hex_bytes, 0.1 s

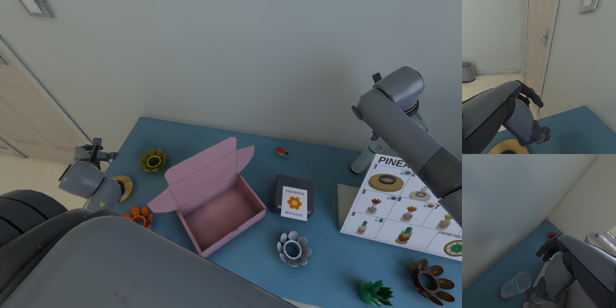R 482 499 410, 0 100 2, 100 0 -6, 67, tips 17 5 123, 27 88 125, 6 89 125, -16 89 121. L -413 574 406, 19 73 66, 96 0 -28, 25, tips 17 -18 124, 26 -75 125, 6 -43 74, -13 -40 66. Base. Head 25 55. Camera 698, 0 82 57, 100 0 0

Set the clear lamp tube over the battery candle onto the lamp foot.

8097EE8367FA7E57F24C1800800800800800800800800800800800800800800800800800800BCE800800800800800800800800800800800800800800800800800
